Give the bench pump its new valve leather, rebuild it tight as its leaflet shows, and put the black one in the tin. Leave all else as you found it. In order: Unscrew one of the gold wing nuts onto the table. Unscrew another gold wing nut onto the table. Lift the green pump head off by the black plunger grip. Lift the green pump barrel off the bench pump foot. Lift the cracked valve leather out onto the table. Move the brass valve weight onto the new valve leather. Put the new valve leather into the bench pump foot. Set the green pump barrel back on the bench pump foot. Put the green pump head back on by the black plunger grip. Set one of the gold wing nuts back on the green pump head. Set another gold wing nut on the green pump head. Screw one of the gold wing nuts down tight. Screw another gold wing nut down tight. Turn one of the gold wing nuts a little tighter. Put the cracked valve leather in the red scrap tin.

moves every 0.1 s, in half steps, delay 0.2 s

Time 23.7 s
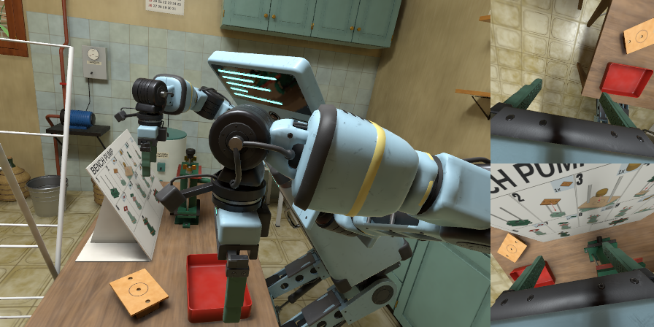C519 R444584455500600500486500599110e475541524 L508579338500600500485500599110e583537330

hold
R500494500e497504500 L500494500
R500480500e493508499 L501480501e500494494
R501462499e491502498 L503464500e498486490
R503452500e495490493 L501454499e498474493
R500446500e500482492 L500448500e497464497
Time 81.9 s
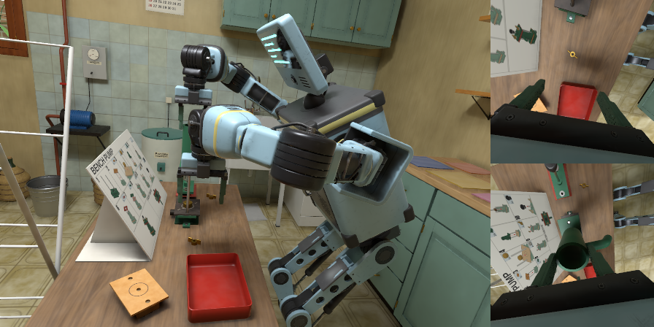C519 R468559485500600500599500514058e497517555 L486596434500600500599500514100e535540374

R502492498
R504492499
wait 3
R500468500
R501446508
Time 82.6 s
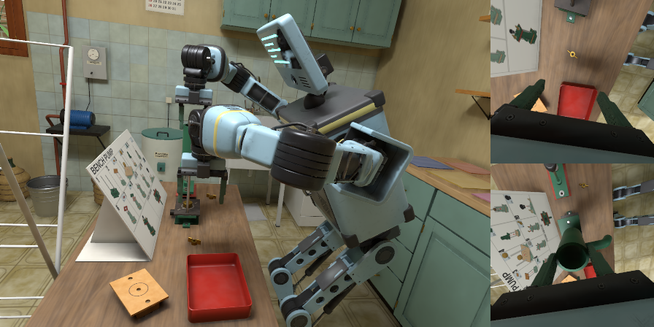C519 R468558485500600500599500514058e497517555 L486596434500600500599500514100e535540374

R496448540e512476528
R490468577e506486566
R484484609e506496594
R482490623e507506602 L497502506504500501500
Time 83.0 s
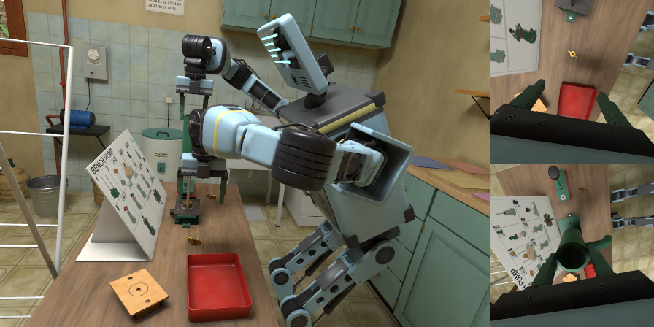C519 R467551490500600500599500515058e498514557 L486596433500600500599500514100e535540374

R481492627e513510605 L488514525522500503500
R483492625e517514600 L477528547542500506500
R483494625e524516595 L466538566559500509500
R485498625e529520591 L460542579569500510500
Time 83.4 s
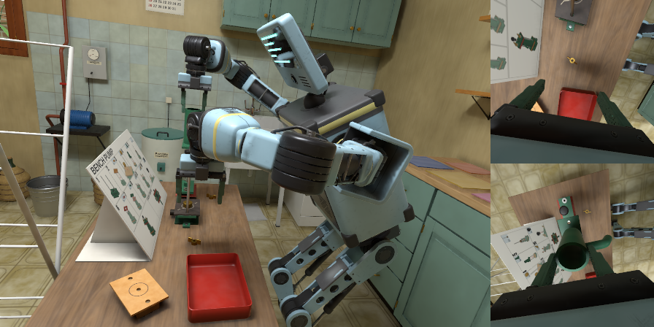C519 R463550516500600500599500514058e500515578 L484598437499599511599500514100e535541374

R489508624e531524588 L460542581571500511500
R494516622e534530586 L461542581569500510500
R498526621e538534583 L466546576555498508500
R501532615e541538577 L473552575537498508500
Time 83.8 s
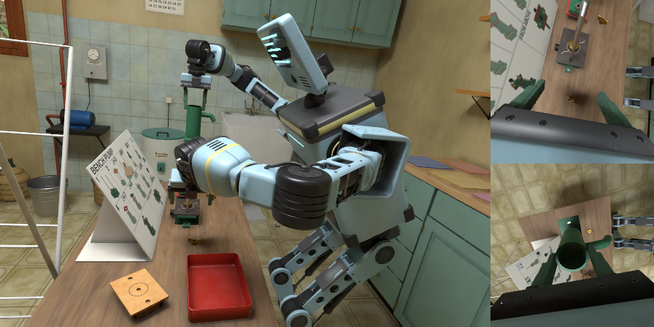C519 R461552543500600500599500515058e506519598 L476607454493583556599499513100e537556371

R503530600e539536564 L484550566519498505500
R504522580e531528547 L490542551
R504508543e518514525 L496524528502500500500
Re505500505 L501508508
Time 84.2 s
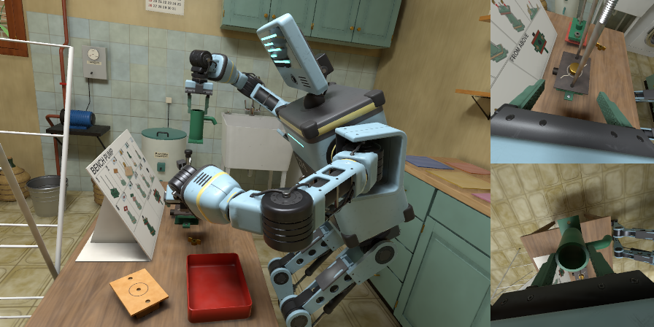C519 R461560567500600500599500514058e514528615 L471618469490567573599500514100e533570375

R501492496
L502500498
L502500502
L500508512
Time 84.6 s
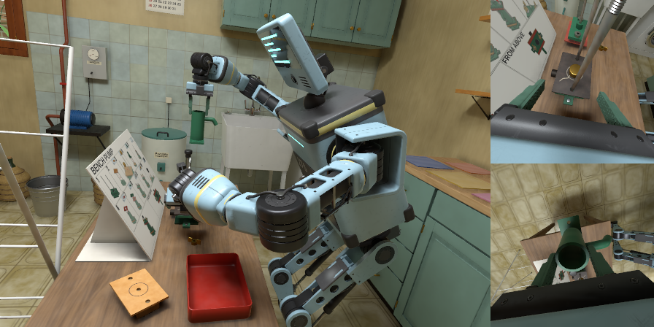C519 R461561570500600500599500515058e516530618 L470620471490567574599500514100e531572377

L501518522
L500524528
L500524528
L498522528
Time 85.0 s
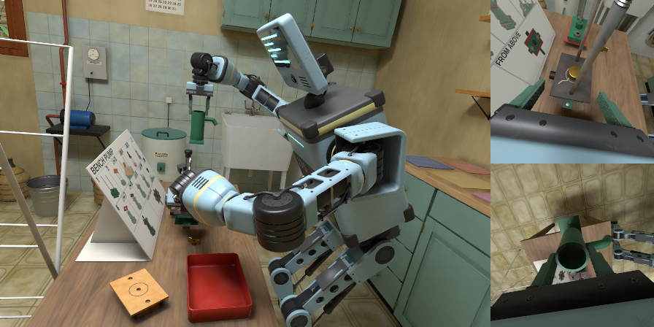C519 R461561570500600500599500514058e516530618 L470622474490567574599500514100e530573379

L498520526
L502514516
hold
hold
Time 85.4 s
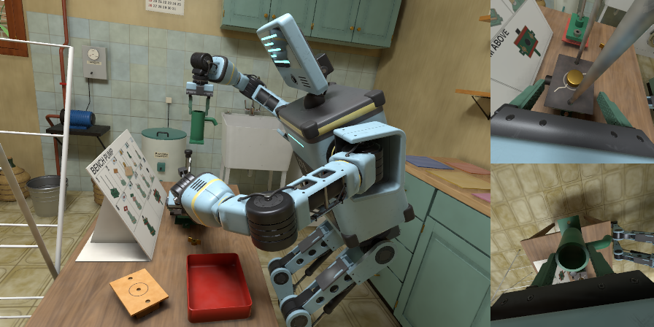C519 R461561570500600500599500514058e516530618 L470627480490567574599500514100e527576383

L500498498500500500460
L500498498500500500460
L500498500500500500460
L500500500500500500460
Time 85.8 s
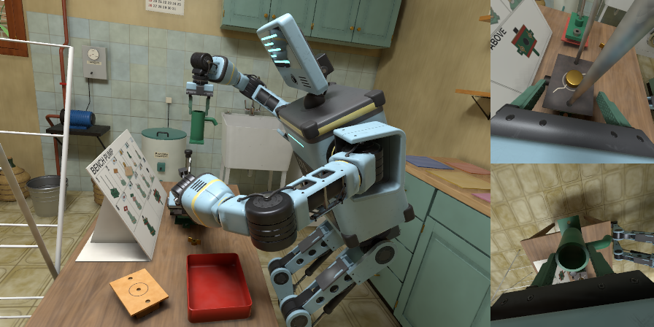C519 R461561570500600500599500514058e516530618 L470627480490567574599500514090e527576384

L500494500500500500490e498490500
L500468498500500500490e497476495
L500438500500500500490e497466491
L502418500e497460491
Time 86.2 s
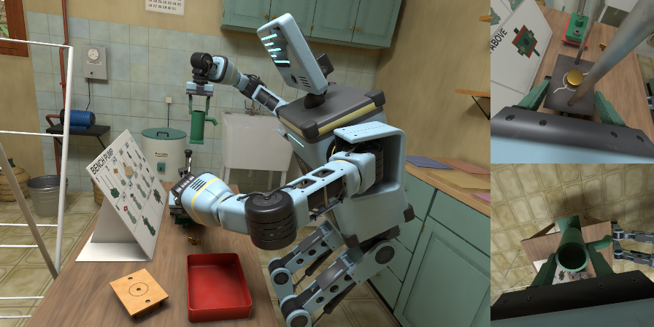C519 R461561570500600500599500514058e516529618 L470626480490567573599500514085e527576384

L502410500e500454490
L502408500e499456492
L502410498502502500500e501458492
L502408500e498460498
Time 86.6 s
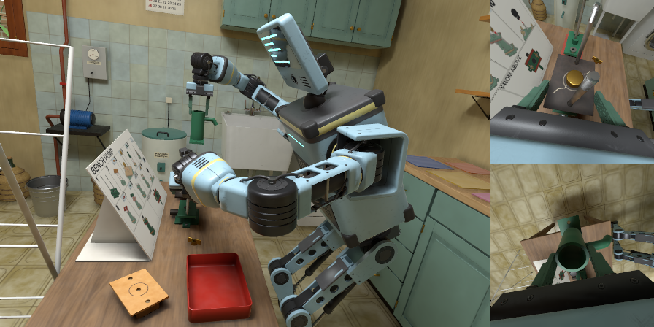C519 R461561570500600500599500514058e516529618 L470609480490567573599500514085e526567382

L500410500e498458500
L502418500e498460502
L502426500e500466500
L502456500
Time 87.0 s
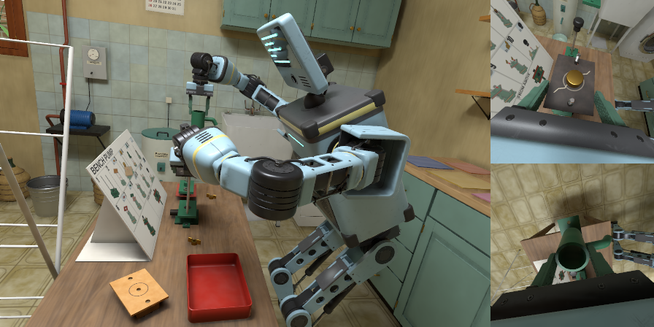C519 R461561570500600500599500514058e516529618 L470590480490567574599500513085e526558381

hold
L500498498
hold
hold
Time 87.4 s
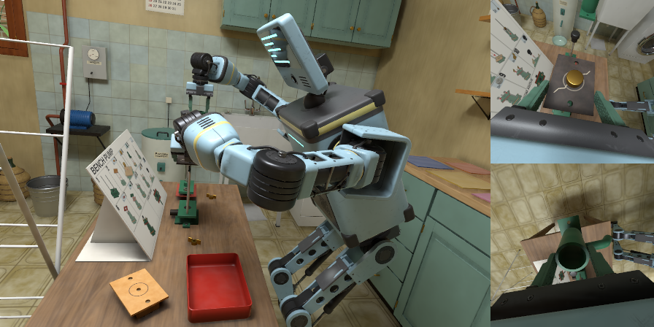C519 R461561570500600500599500514058e516529618 L470583480490567574599500513085e526553381

hold
L527496492500486500500
L557494486500472500500
L578490479500462502500e561454446
L584492478500460500500e564444453
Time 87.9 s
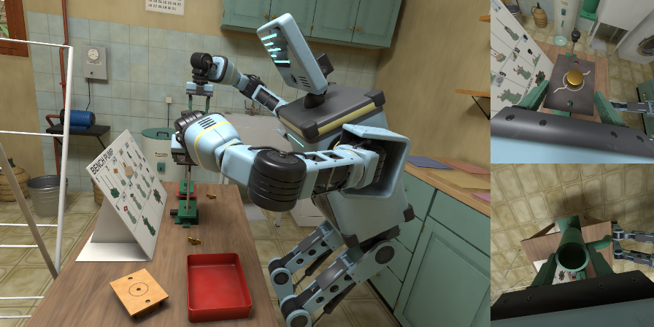C519 R461561570500600500599500514058e516529618 L470583480490567573599500514085e528553379

L576502477500458498500e559458458
L564516475500458498500e543498468
L551532471500460498500e530532472
L525558465502474500500
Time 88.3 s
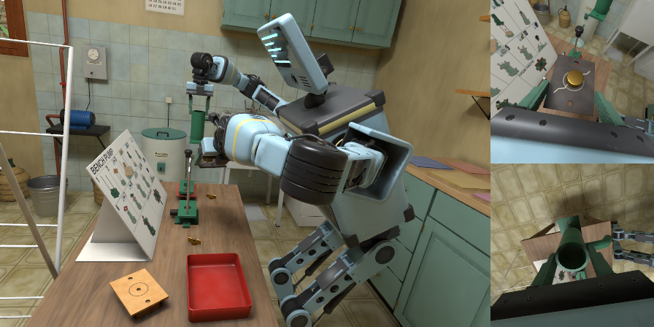C519 R461561570500600500599500514058e516529618 L488582475466567566589500545085e541543369

L503586464
L503606468
L514614472
L528618476e530562490
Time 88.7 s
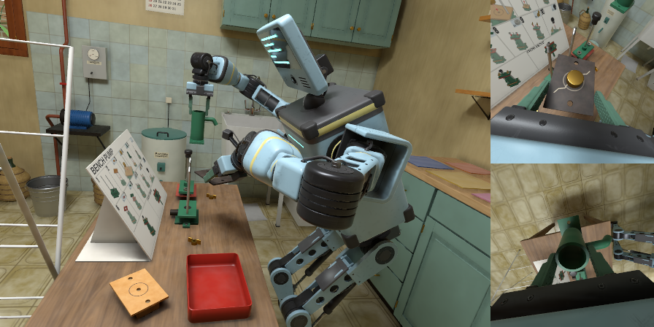C519 R461561570500600500599500514058e516530618 L494594468454567559579500561085e547553364

L536614479e532556491
L533606481498498500500
L527590484
L514564488
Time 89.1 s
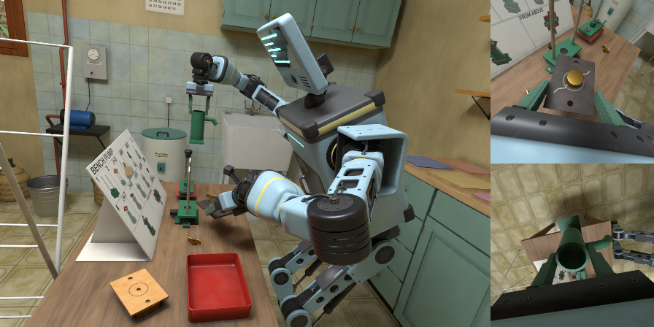C519 R461561570500600500599500514058e516529618 L499619463455567559579500561085e553566361

L505542493
L502528498
L502522500
L502512500
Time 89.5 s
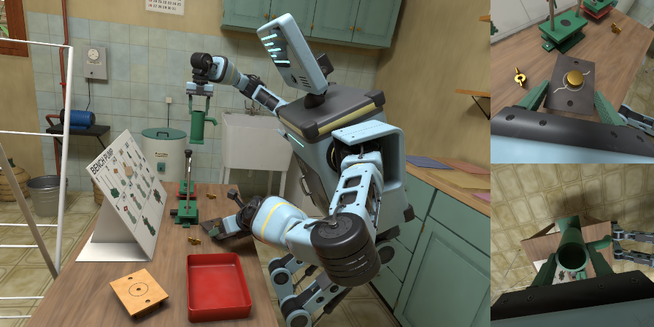C519 R461561570500600500599500514058e516529618 L503634461454567558579500562085e557574361

L500506498500500500515
hold
hold
hold
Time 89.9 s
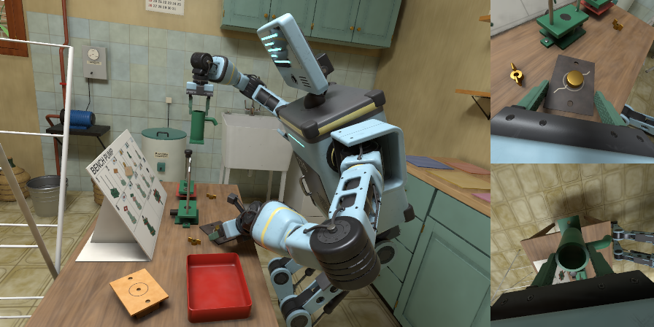C519 R461561570500600500599500514058e516529618 L503636461454567559579500562093e557576361

L502504502
L499490504
L497478510
L487478518
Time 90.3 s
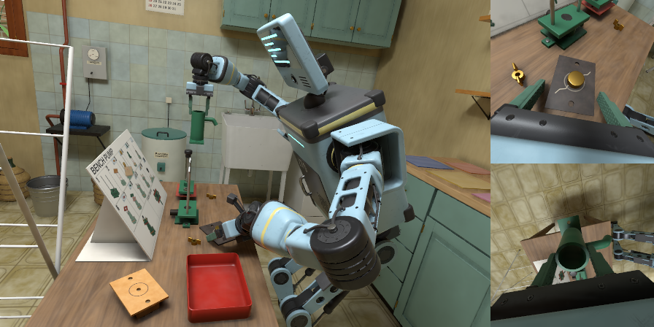C519 R461561570500600500599500514058e516529618 L503636461454567559579499562100e557576361

L482490524500500500460
L483500520
L488506514500500500460
L495508507
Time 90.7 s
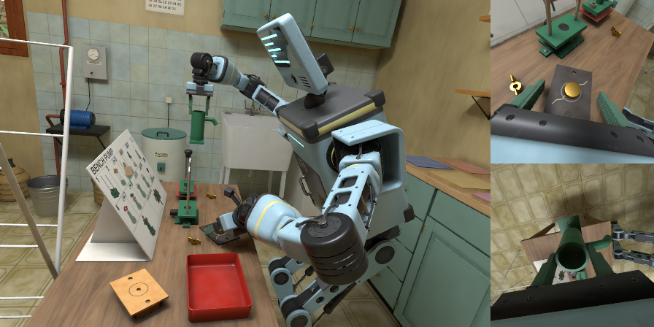C519 R461561570500600500599500514058e516529618 L500633465455567559579500562100e553576363

L500508502
hold
L500502500500500502460
L500500498500500502460
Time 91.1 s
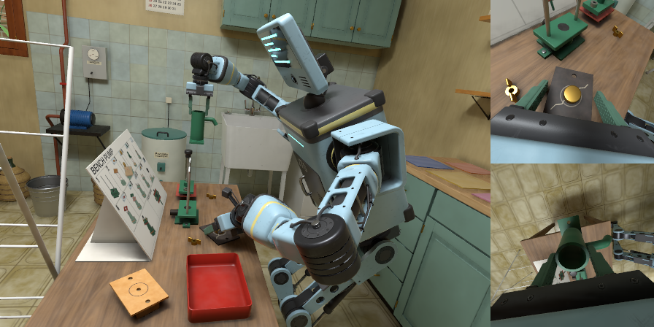C519 R461561570500600500599500514058e516529618 L499635466455567559579500562082e551577365

L502500498500500500460
L502500500500500500460
L500500500500500500468
hold
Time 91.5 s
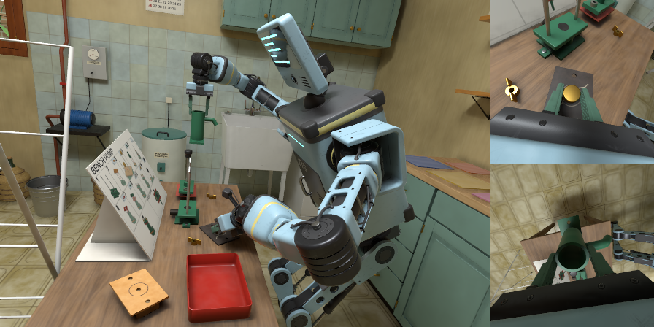C519 R461561570500600500599500514058e516529618 L499635466454567559579500561031e551578365

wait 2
L500470498e495474495
L497440491
L480434461500498500500
L463448426
